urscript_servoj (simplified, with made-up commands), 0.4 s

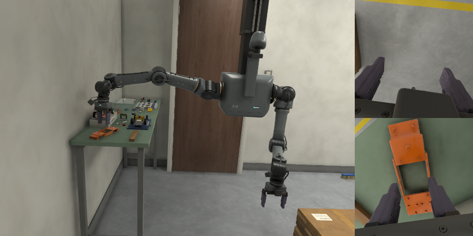R joints 138 64 114 35 55 65 -7, 237 -874 930, 1 0 -100, -34 -94 0, 46. L joints 6 -2 -18 88 -3 -94 21, 450 107 582, 0 0 -100, 0 -100 0, 94. Torso joints 286. Base. Camera 1591 -397 1325, -97 -3 -25, -4 100 5
right: servoj([2.4081, 1.1154, 1.9941, 0.6185, 0.9518, 1.1345, -0.1232])
right: rq_move(129)
left: servoj([0.1100, -0.0398, -0.3120, 1.5279, -0.0487, -1.6448, 0.3628])
left: rq_move(0)
set_torso([0.286])
set_base([0.000, 0.000, 0.0000])

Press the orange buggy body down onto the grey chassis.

right: servoj([2.3749, 1.1201, 2.0154, 0.6182, 0.9376, 1.1254, -0.1323])
right: rq_move(45)
set_base([0.000, 0.000, -0.0001])
